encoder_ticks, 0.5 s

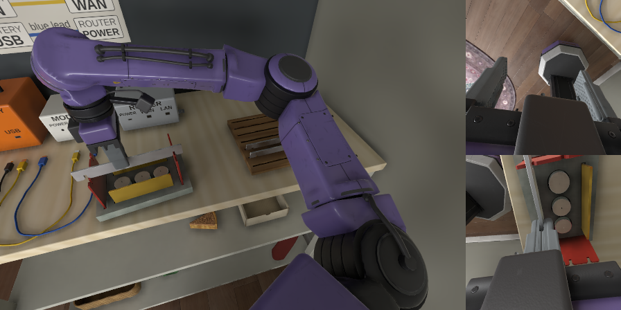R joints 113 29 88 88 -28 -123 32, 506 -91 139, 0 0 -100, 94 -34 0, 4. L joints 157 32 33 76 2 -120 60, 511 297 264, 0 0 -100, 0 -100 0, 94. Torso joints 629. Base. Head -42 46. Camera 110 -54 486, 52 -47 -72, -67 -74 0
3328,2381,3044,3053,1728,652,2416,4,3833,2409,2420,2912,2073,684,2725,94,629,0,0,2048,1570,2571

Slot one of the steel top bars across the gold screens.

3314,2388,3040,3067,1704,672,2410,0,3833,2410,2420,2912,2073,685,2725,94,629,0,0,2048,1571,2571
